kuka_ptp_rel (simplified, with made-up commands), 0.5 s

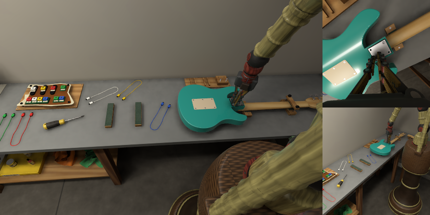R joints 12 20 42 96 0 22 -165, 510 -104 106, -1 0 -100, -46 -89 0, 7. Torso joints 392. Base. Camera -89 362 832, 62 -7 -78, -7 -100 3

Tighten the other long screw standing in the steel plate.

PTP_REL {A1 0.49, A2 -0.36, A3 0.37, A4 0.69, A5 -0.32, A6 -0.85, A7 63.70}
GRIP(0.5)
